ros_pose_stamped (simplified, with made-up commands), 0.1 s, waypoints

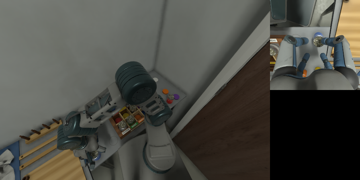R 190 317 122, 2 0 -100, 45 89 0, 62, tips 0 -41 158, 40 0 157, 0 40 158, -40 0 158. Base. Camera 13 140 756, 61 -20 -77, -31 -95 0
pose: {position: {x: 0.1900, y: 0.3171, z: 0.1219}, orientation: {x: 0.230, y: 0.973, z: 0.000, w: 0.009}}
gripper: {position: 0.0623}
thumb: {thumb_x: 0.0000, thumb_y: -0.0410, thumb_z: 0.1576}
index: {index_x: 0.0400, index_y: 0.0000, index_z: 0.1574}
middle: {middle_x: 0.0000, middle_y: 0.0403, middle_z: 0.1576}
ring: {ring_x: -0.0402, ring_y: 0.0000, ring_z: 0.1575}
base: {forward: 0.0000, left: 0.0000, turn_left: 0.000}

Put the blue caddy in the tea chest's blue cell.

pose: {position: {x: 0.1823, y: 0.3322, z: 0.1079}, orientation: {x: 0.230, y: 0.973, z: 0.001, w: 0.000}}
thumb: {thumb_x: 0.0000, thumb_y: -0.0406, thumb_z: 0.1568}
index: {index_x: 0.0399, index_y: 0.0000, index_z: 0.1574}
middle: {middle_x: 0.0000, middle_y: 0.0417, middle_z: 0.1570}
ring: {ring_x: -0.0406, ring_y: 0.0000, ring_z: 0.1574}
base: {forward: 0.0001, left: 0.0000, turn_left: 0.000}
